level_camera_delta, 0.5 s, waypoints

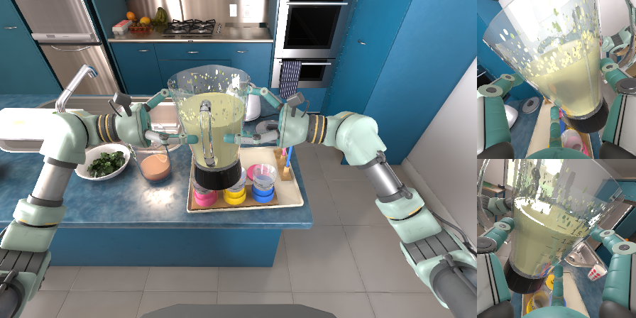R 1 289 429, -97 3 22, 22 13 97, 115, tips 0 -77 145, 49 42 146, -46 31 146. L -108 291 429, 98 4 21, 21 -13 -97, 116, tips 0 78 145, 43 -44 146, -48 -32 146. Base. Head 0 43. Camera 643, 0 69 73, 100 0 0

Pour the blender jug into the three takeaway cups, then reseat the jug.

R430560440478501501485t500510502i502487502m502493500 L460560440478503499485t500489503i507515502m504507501 B500500500 E502500
